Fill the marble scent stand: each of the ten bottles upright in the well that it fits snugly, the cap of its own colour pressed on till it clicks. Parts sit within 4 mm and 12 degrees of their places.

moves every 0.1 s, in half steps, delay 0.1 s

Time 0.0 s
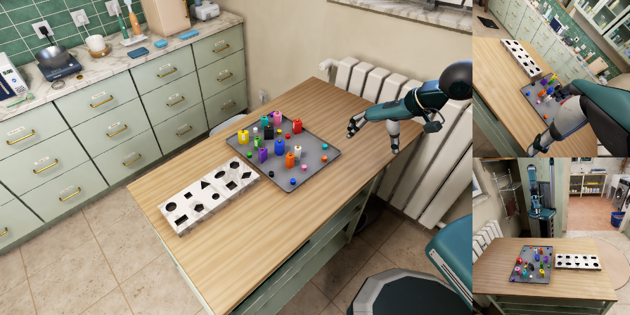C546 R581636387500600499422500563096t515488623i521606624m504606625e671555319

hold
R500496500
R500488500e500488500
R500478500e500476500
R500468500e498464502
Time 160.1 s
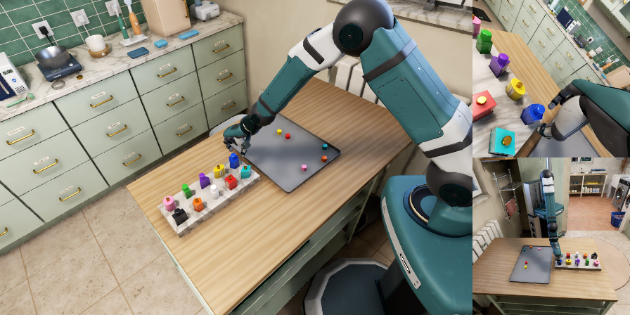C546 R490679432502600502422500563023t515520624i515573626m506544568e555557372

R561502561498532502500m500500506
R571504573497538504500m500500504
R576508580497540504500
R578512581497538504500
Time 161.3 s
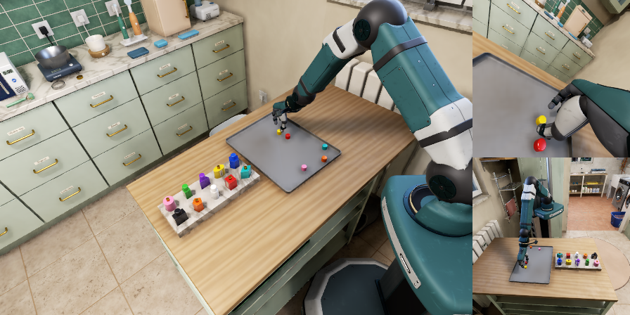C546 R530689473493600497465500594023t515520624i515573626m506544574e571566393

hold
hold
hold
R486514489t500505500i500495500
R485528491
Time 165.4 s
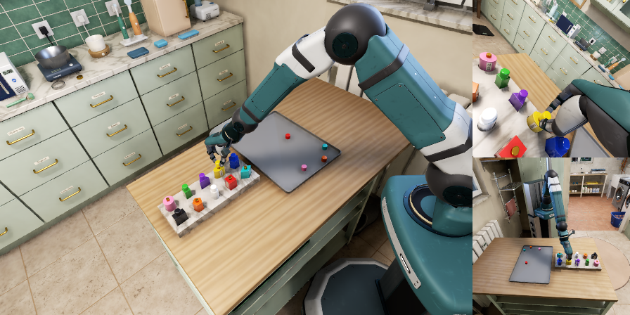C546 R471676416495600493421500562007t515530624i516559626m507544563e548558365

R480512469
R481516470
R483516470
R483516470
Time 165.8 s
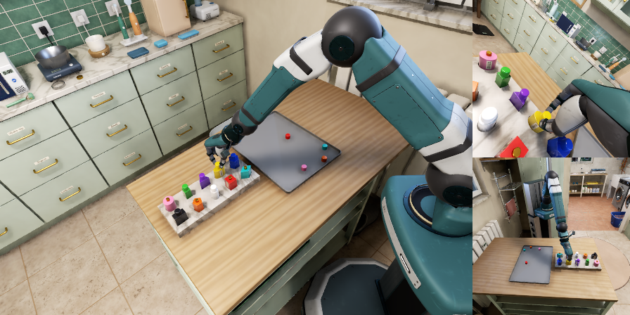C546 R471678416495600493421500562007t515530624i516559626m507544563e547559366

R483514470
R483512472
R483510470
hold
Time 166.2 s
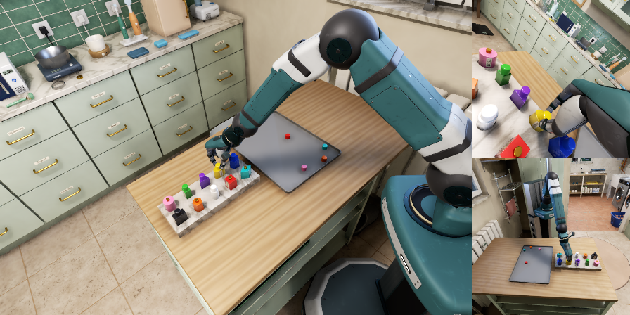C546 R471680416495600493421500562006t515530624i516559626m507544563e546560366

hold
Rt502509498i502491497m500501499
R483506470t501503499i501497499m500501500
R483504470t500499500i500501500m500499500
R483500470t500497500i499503500m500499501
R487492473t500495500i499505500
R496484481504504499500t500488500i499514499m500501504
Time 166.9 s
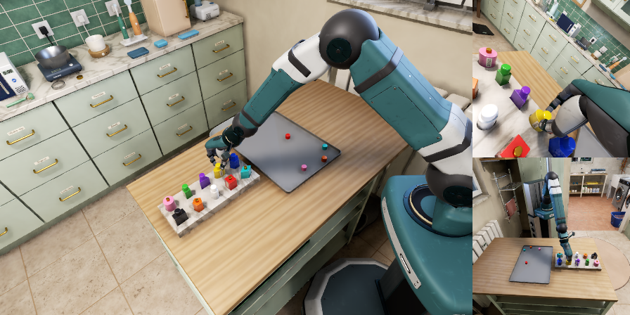C546 R471680416495600493421500562010t515528624i516562626m507544563e547560366

R511480494504508499500t500493500i500512500m500500504
R529482508503512496500t500497500i500507500m500499508
R548484524505514497500m500499507
R566490536505516495500
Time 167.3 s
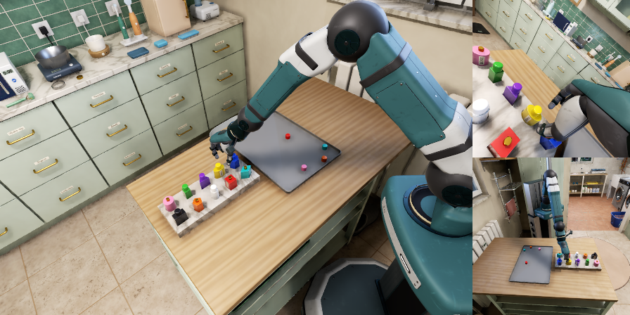C546 R478676421495600494424500565023t515520624i515573626m507543570e553556368

R577494546505518495500
R579498552505518493500m499500501
R583502557507518493500
R582506559507518493500
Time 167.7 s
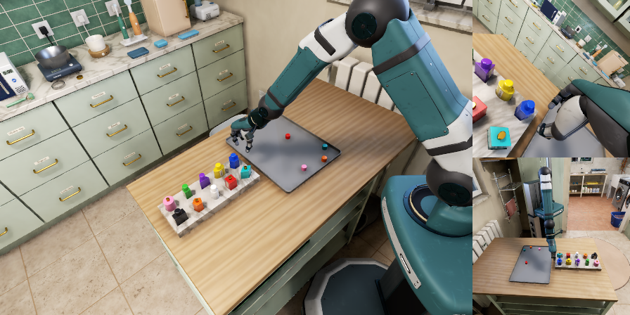C546 R500674437497600498433500575022t515521624i515573626m506543574e561552372

R584510561508518491500
R584514561506518491500
R582518561505518493500
R578522558505518493500
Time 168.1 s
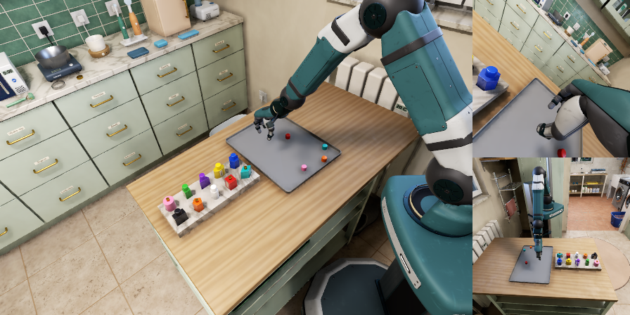C546 R518676451500600501441500581022t515521624i515573626m506543574e569553379

R568530550504516493500
R555538541503514495500
R537542530503512496500
R523542517503508496500
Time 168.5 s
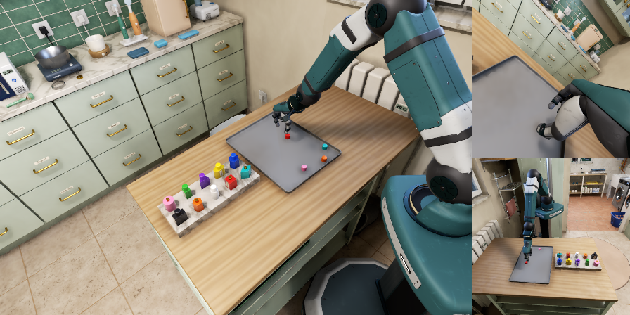C546 R534683463503600502450500587022t515521624i515573626m506543574e573558387

R507538505
R496530497502504498500
R489516494
hold
